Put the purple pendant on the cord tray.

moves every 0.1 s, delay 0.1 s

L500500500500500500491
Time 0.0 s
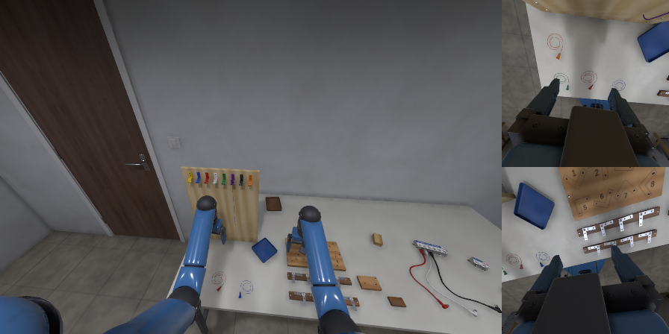C533 R555685358500600500598500482094e554647281 L455685373500600500598500482094e451650296

L501497500501500500500
L502493500504500499482
L504486501507500499500
R500499499 L506479502511499499478
L509473503514499498500
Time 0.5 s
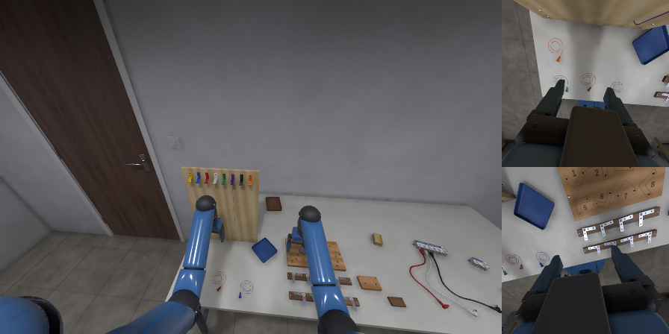C533 R555685358500600500598500482094e554647281 L457679373501599511599501483068e451651293

L510469503516499498491
L510467503518499498500
L510466504518499497491
L510466504517499497500
L510466505517499498491
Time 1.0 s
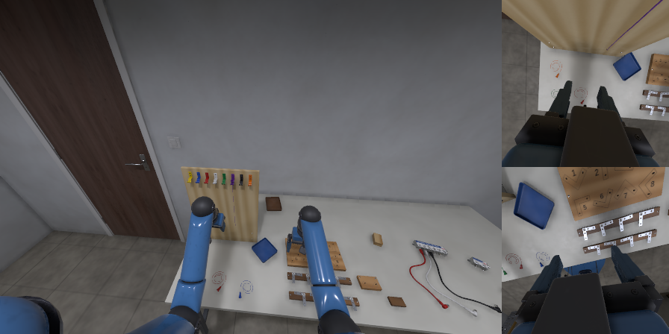C533 R555685358500600500598500482094e554647281 L462663375505592539599501485050e452655288

L511465505518499498500
L511464505518499497491
L510465504518499498500
L510464505518499498500
L510464505518499497500
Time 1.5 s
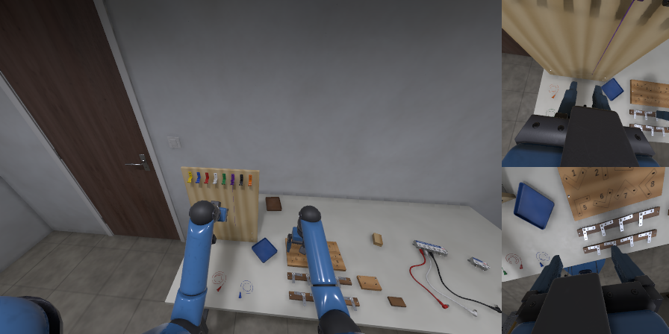C533 R555685358500600500598500482094e554647281 L468641378508571570599502488032e454657282

L510465506518499497500
L510464506518499498500
L510464507518499498500
L510465508518499498500
L510465509517499498500
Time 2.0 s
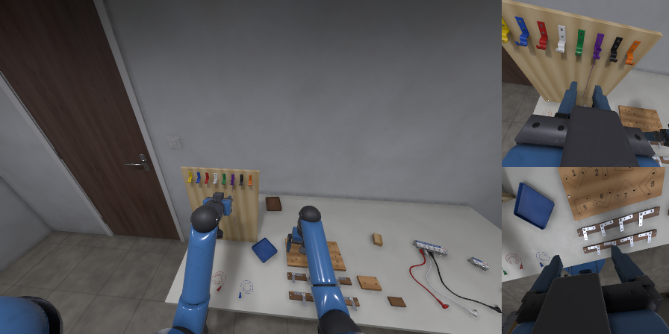C533 R555685358500600500598500482094e554647281 L474622382508543590600501490032e456658279

L509470511515500498500
L507477512513500498500
L505484511510499499500
L503491509507500499500
L501497506504500499500
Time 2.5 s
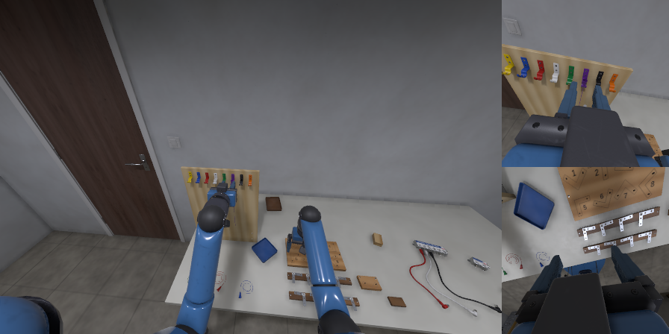C533 R555685358500600500598500482094e554647281 L477610388509522597600500491032e457657280

hold
hold
L500500500
L500501504
L500504509
L501507515
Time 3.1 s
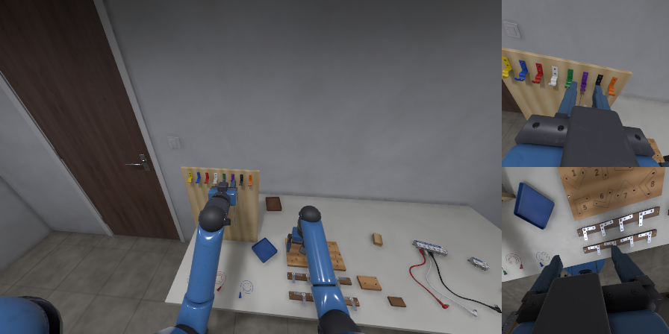C533 R555685358500600500598500482094e554647281 L477611390509521597600500491032e457657281

L502508520
L502507521
L501506519
L501504516
L501503512501500500492
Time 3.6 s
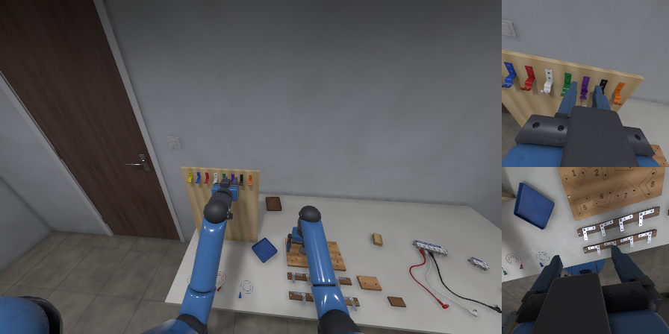C533 R555685358500600500598500482094e554647281 L478615400509521597600500491032e458655285

L501501508
L501500505
L500500502
hold
L500500499500500501493
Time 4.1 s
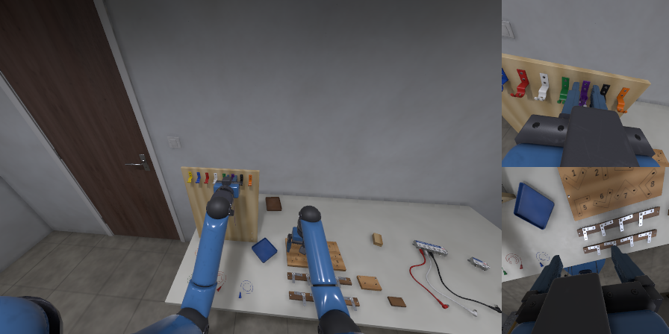C533 R555685358500600500598500482094e554647281 L478615404509520598600500491024e458654287

hold
hold
L500500500499500500483
hold
hold
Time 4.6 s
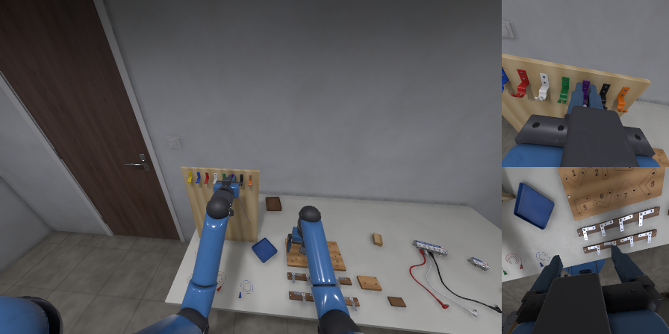C533 R555685358500600500598500482094e554647281 L479615404508521597600501491012e458654287

hold
hold
hold
hold
hold
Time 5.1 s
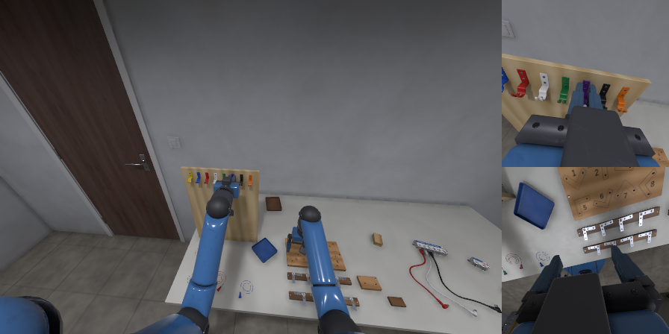C533 R555685358500600500598500482094e554647281 L479615404508521597600501491011e458654287

hold
hold
hold
hold
L500496500
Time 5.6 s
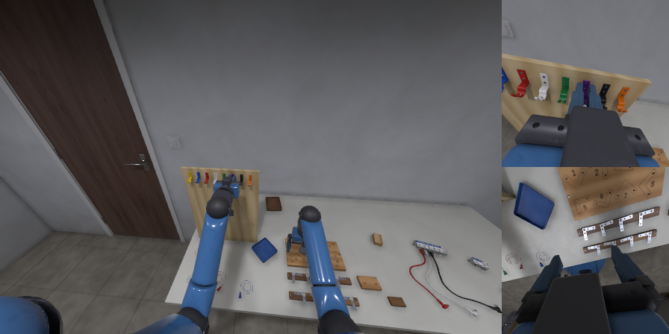C533 R555685358500600500598500482094e554647281 L479615404508521597600501491011e458654287

L500493499
L500488497
L499486494
L499490488
L498495481
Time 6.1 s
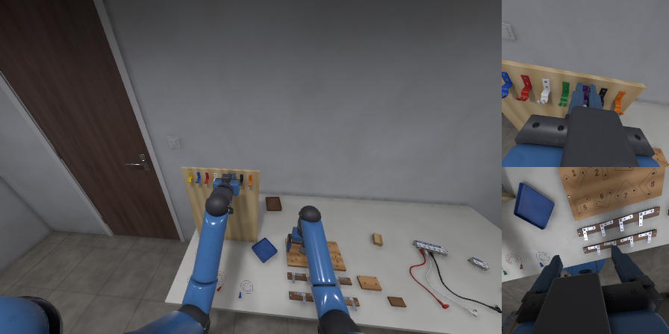C533 R555685358500600500598500482094e554647281 L478611402508521597600501491011e459653289

L498497474
L497498469
L497500471
L498500477
L499500484
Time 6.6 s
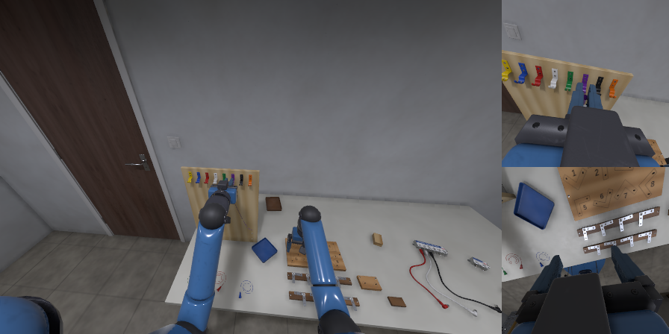C533 R555685358500600500598500482094e554647281 L477610389509521597600501491011e458657281

L499499490
hold
hold
hold
hold
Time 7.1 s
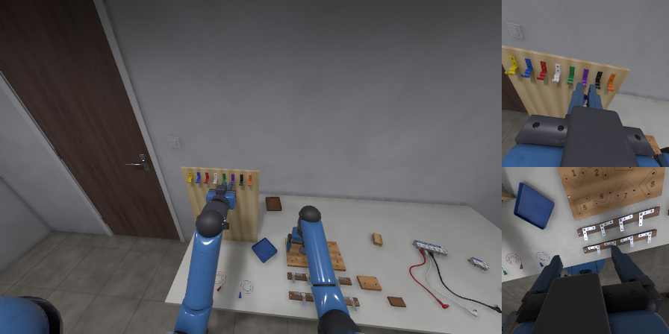C533 R555685358500600500598500482094e554647281 L477610384508521597600501491011e457658277

hold
hold
hold
hold
hold
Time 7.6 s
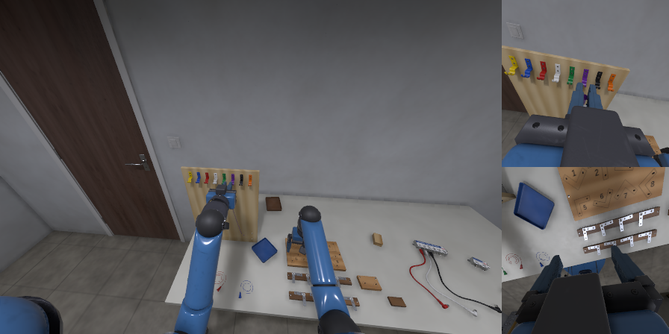C533 R555685358500600500598500482094e554647281 L477609384508521597600501491011e457658277

B500500499
B500495490
B499487474
L503499499501500500500 B498480458
B498476450
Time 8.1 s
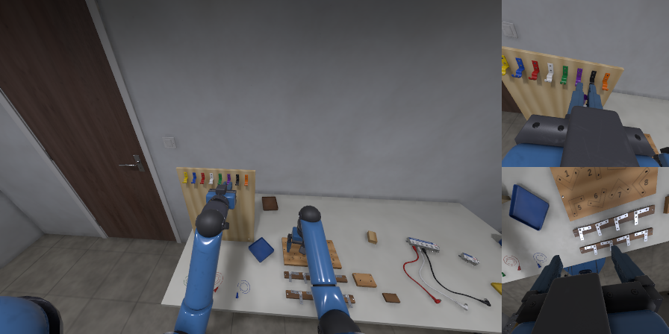C533 R556685358501600500598499482094e557647281 L477610384509521597600500491011e459658277

B498476452
B498482464
B499491481
B501498494
B504501499
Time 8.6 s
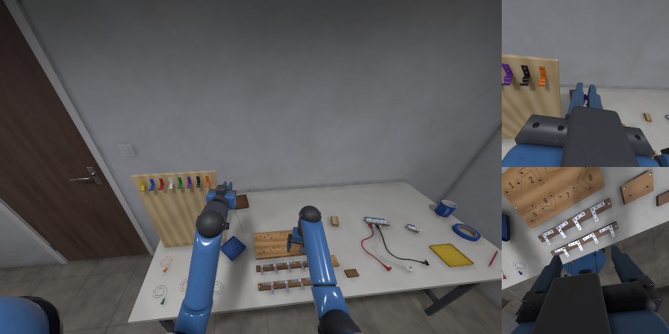C533 R553685359499600500598501482094e552647282 L476609384508520598600501491011e454658278

B508500497
B512498495
B516497493
B519496492
B521495490
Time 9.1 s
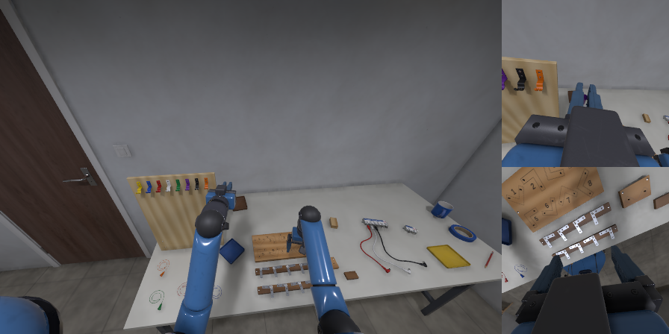C533 R555685358500600500598500482094e555647281 L477609384509520598600500491011e457659277

B524495489
B527496488
B529495487
B530494486
B532494485
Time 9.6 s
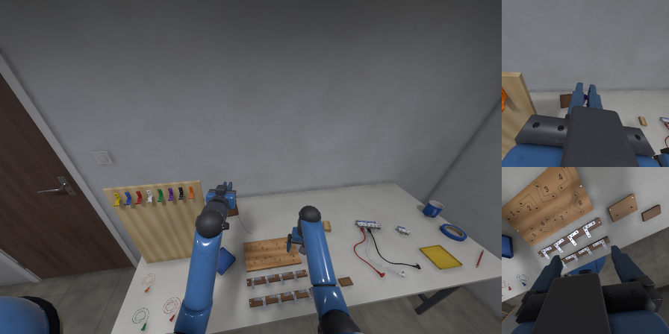C533 R555685359500600500598500482094e555647282 L477609384509520598600500491011e458658277

B534494484
B535493484
B535493484
B535493484
B535493484
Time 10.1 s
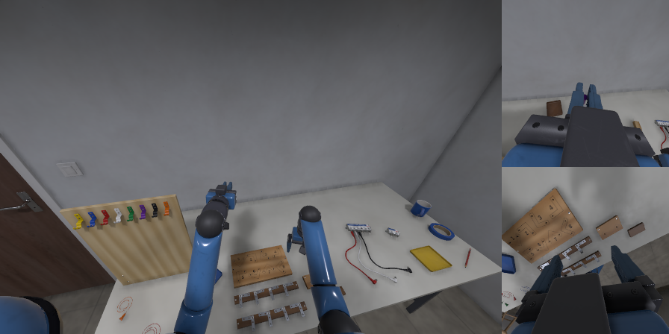C533 R555685358500600500598500482094e554647281 L477609384509520598600500491011e457658277

B535493484
B534494484
B532494485
B530494486
B528495487
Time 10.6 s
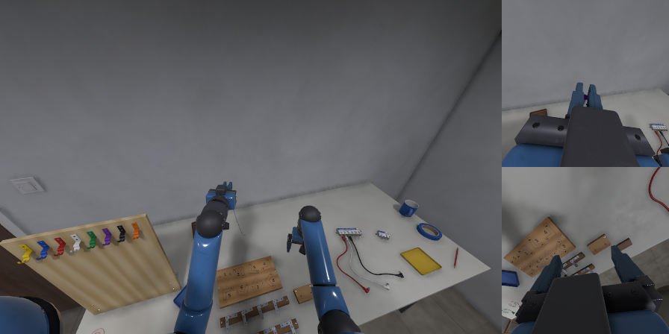C533 R554685358500600500598500482094e554647281 L477610384509520598600500491011e457658277

B526495487
B524495489
B521496490
B518497492
B514498493
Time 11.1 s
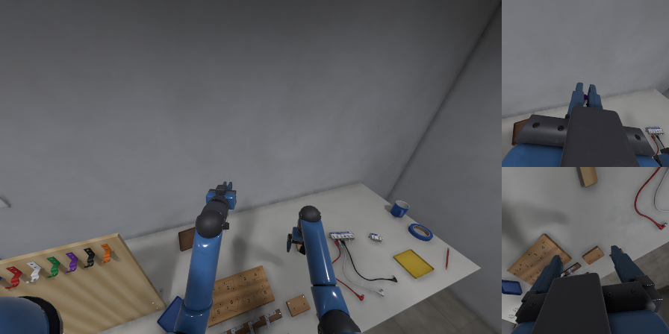C533 R554685358500600500598500482094e554647281 L477610384509520598600500491011e457658277

B511498495
B508499496
hold
hold
hold
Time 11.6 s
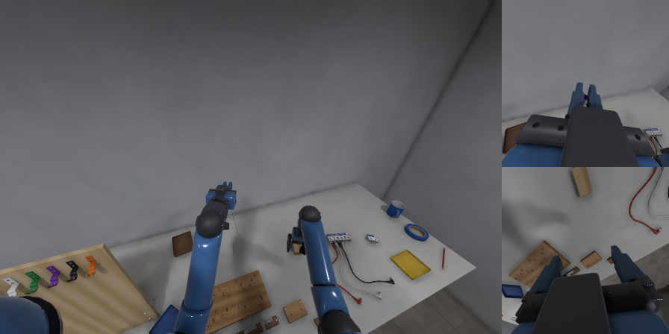C533 R554685358500600500598500482094e554647281 L477610384509520598600500491011e457658277

hold
hold
hold
hold
hold
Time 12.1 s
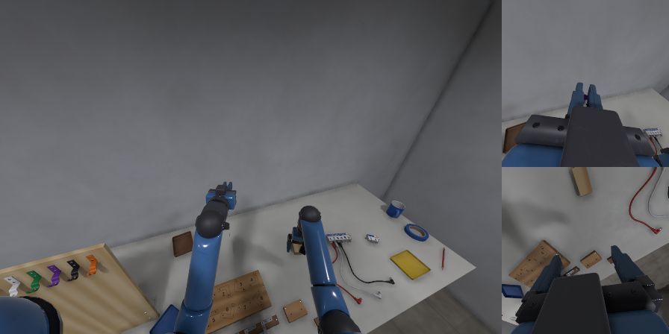C533 R555685358500600500598500482094e554647281 L477609384509520598600500491011e457658277

hold
hold
hold
hold
hold
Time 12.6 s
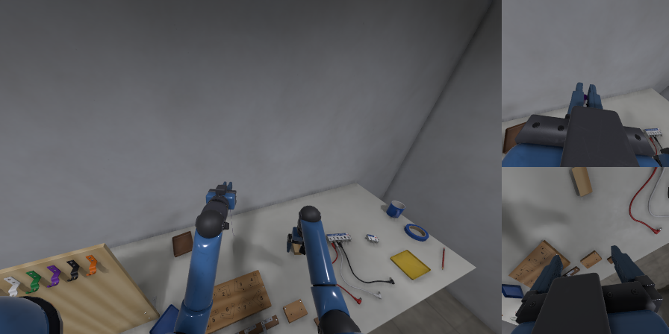C533 R555685358500600500598500482094e554647281 L477609384509520598600500491011e457658277

hold
hold
hold
hold
hold
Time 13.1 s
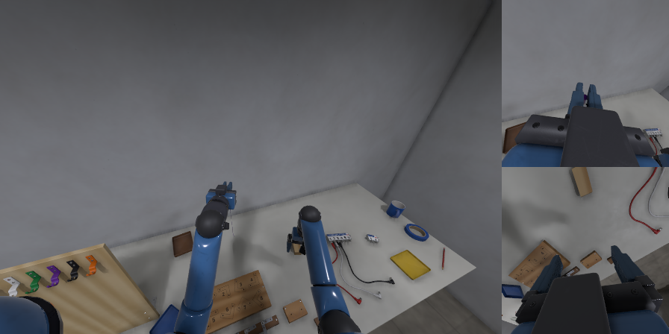C533 R555685358500600500598500482094e554647281 L477609384509520598600500491011e457658277

hold
R500498500 L496500501
R500496501501500500500 L492501502499499500500
R500493503502500500500 L486503503499498500500
R500491503503500500500 L480504505498497500500
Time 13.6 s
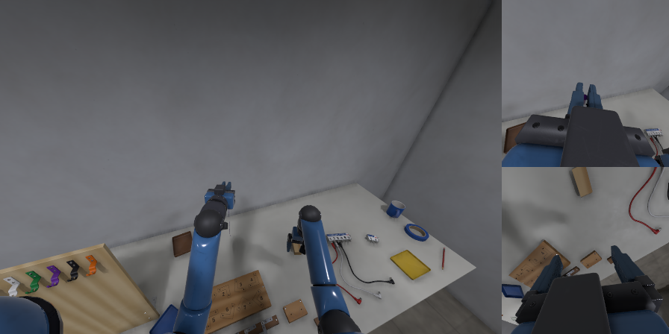C533 R555684359500600500598500482094e554647281 L475610384508521597600500492011e456658277

R500488504504500500500 L473505507498496500500
R500486505505500500500 L466506509497495500500
R500483506506500500500 L459508511496494499500
R499482506506500500500 L455509513496493499500
R499482505506500500500 L452510513496492500500
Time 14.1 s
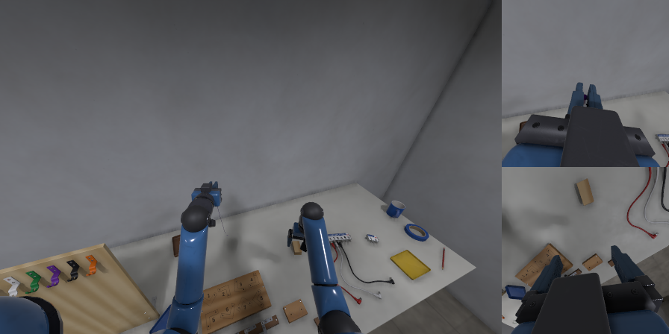C533 R555676362500599510598502482094e554647281 L456614390499526596600499501011e451658281

R500483504506500500500 L450509513496492500500
R500485503505500500500 L450509513496493499500
R500487503504500500500 L451510513496493499500
R500489502503500500500 L451510513496492500500
R500491501503500500500 L452509512496492500500
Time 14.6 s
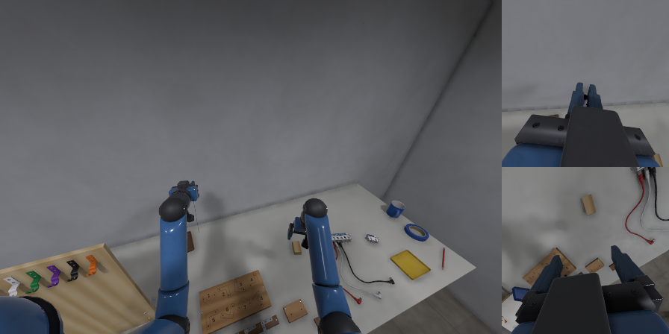C533 R555668364500598520598504482094e554647281 L429619397486534593599499515011e443655287

R500494501 L455508511496493500500
R500497501501500500500 L459508510496494500500
R500498500 L465506509497495500500
L471505507498495499500
L477504505498496499500
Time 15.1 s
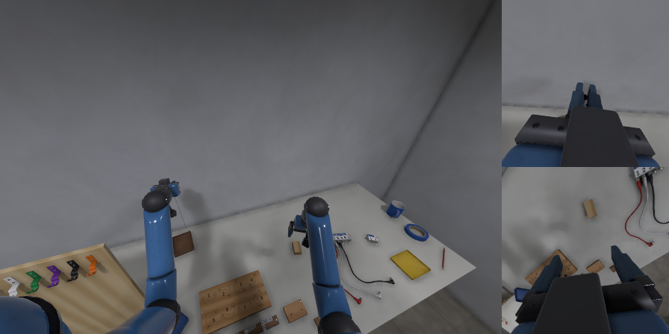C533 R555666364500597522598504483094e554647281 L406624403476540588597500526011e436651292

L482503504498497500500
L487502503
L492501502499499500500
R500500500 L496500501500499500500
hold
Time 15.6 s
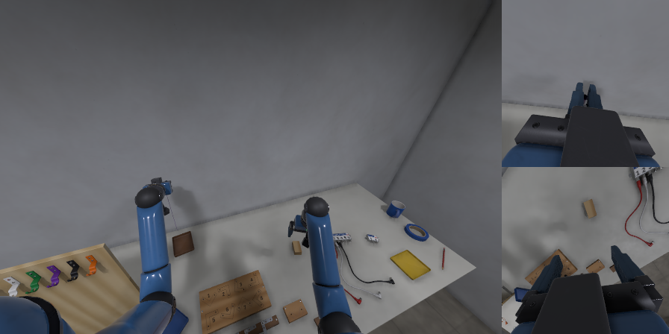C533 R555666364500598522598504483094e554647281 L398625405473543586595500530011e434649295

hold
hold
hold
hold
hold
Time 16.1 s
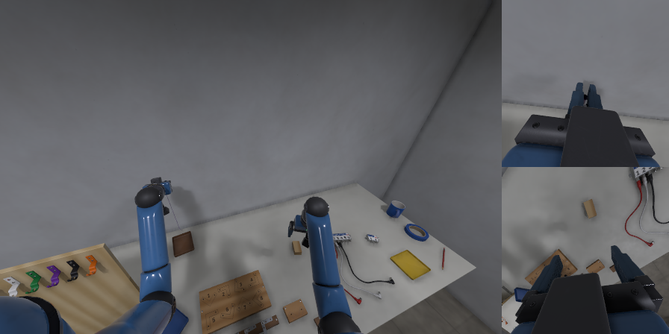C533 R555666364500598522598504483094e554647281 L398625405472542586595500531011e434649295

hold
hold
hold
hold
hold
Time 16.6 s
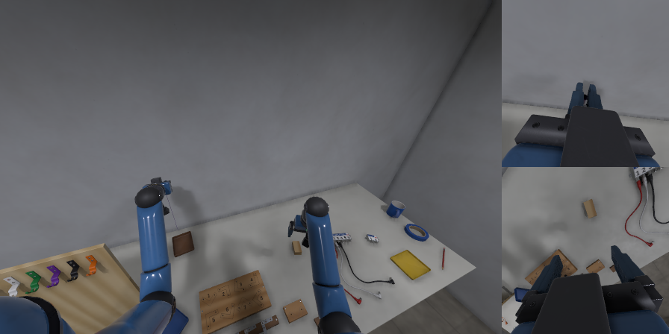C533 R555666364500598522598504483094e554647281 L398625405472542586595500531011e434649295

hold
hold
hold
R500502500 L500502499
R500507500e500507500 L500507499e500507500
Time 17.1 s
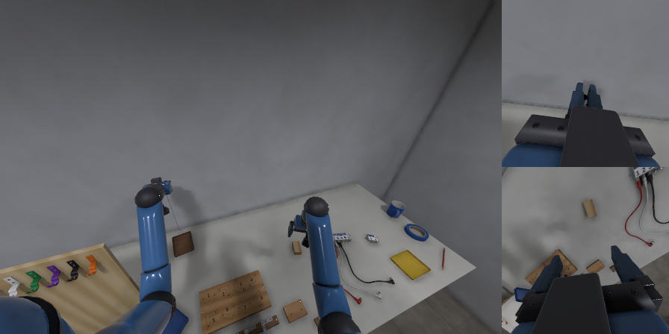C533 R555666364500598522598504483094e554647281 L398625405472542586595500531011e434649295

R500514499e500515500 L500514500e500515501
R500519499e500520500 L500519500e500520501
R500523500e500522499 L500523501e500521499
R500525500e500522498 L500525500e501522498
R500522500e500521499 L500522500e500521499
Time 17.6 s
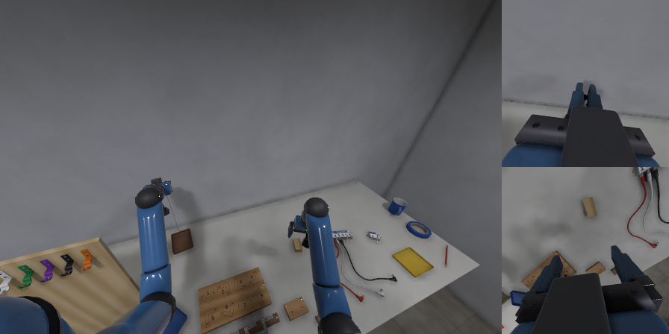C533 R555667364500598522598504483094e554649280 L398627405472542586595500531011e434651294

R500520500e500520500 L500519499e500520500
R500519500e500520500 L500519499e500520500
R500519500e500520500 L500520500e500520500
R500519500e500520500 L500520500e500520500
R500520500e500520500 L500520500e500520500
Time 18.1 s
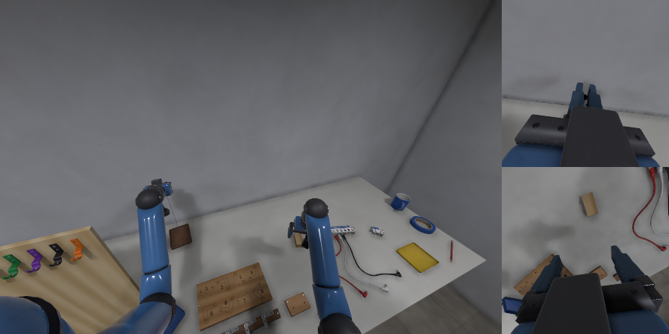C533 R554667364500598522598504483094e554648281 L398627405472542586595500531011e434650294

R500519500e500520500 L500519500e500520500
R500519499e500520500 L500519499e500520501
R500520499e500521500 L500519499e500520500
R500520500e500520500 L500519500e500520500
R500516500e500519502 L500516500e499519502
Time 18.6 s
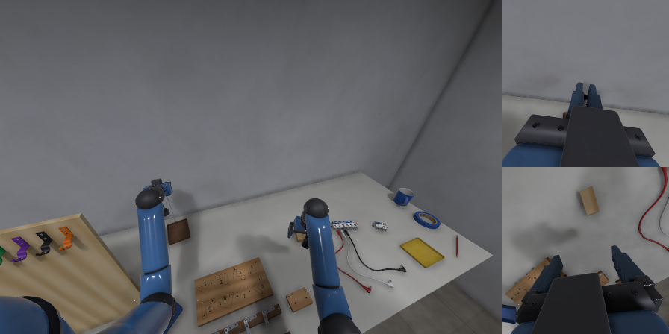C533 R554667364500598522598504483094e554649281 L398627405472542586595500531011e434651294

R500510500e500515503 L500510500e499515503
hold
hold
L501500499
hold
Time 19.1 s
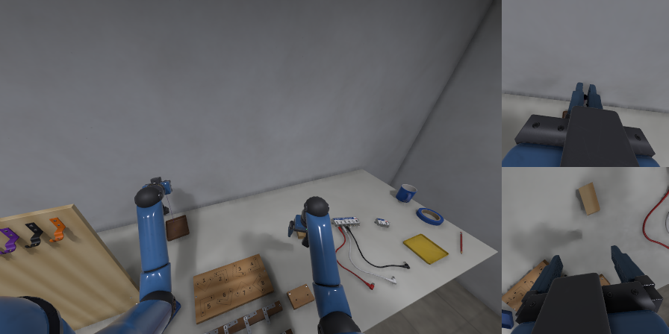C533 R554666364500598522598504483094e554647281 L398625405472542586595500531011e434649294

hold
hold
hold
L499504500498500500500
L499509500496500499500
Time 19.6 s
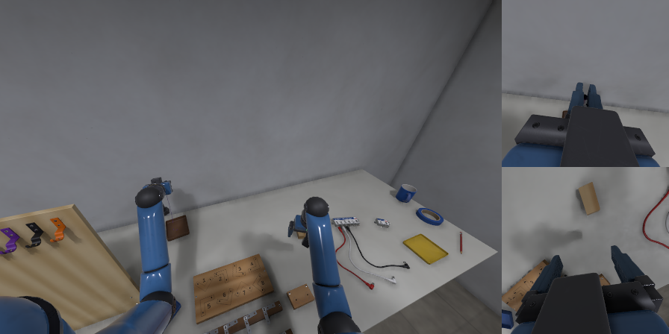C533 R554666364500598522598504483094e554647281 L398626405472543586595500531011e434649295

L500517500493500498500
L500525500490500497500
L500531501488500496500
L499535500486500495500
L499537500486500495500
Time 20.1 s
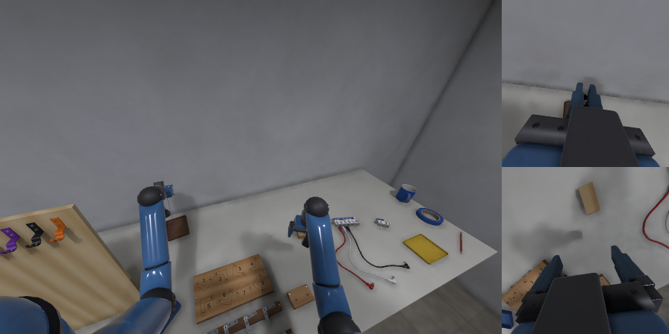C533 R554666364500598522598504483094e554647281 L398636406475556579595500530011e433648296

L500536501486500495500
L500536501486500496500
L500535501486500496500
L499536501486500495500
L499535502486500495500
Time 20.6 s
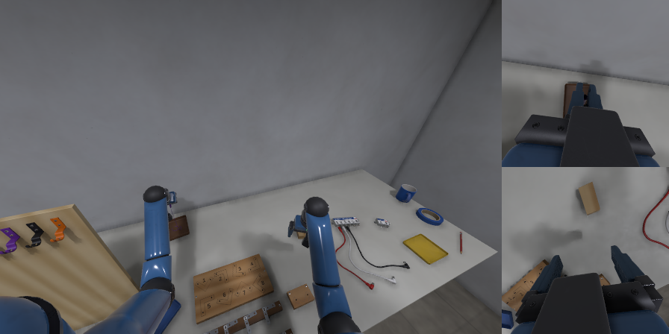C533 R554666364500598522598504483094e554647281 L398659407481579559595500530011e431643303

L500535501486500496500
L500534500487500496500
L500530500489500496500
L500525501491500497500
L500518500493500498500
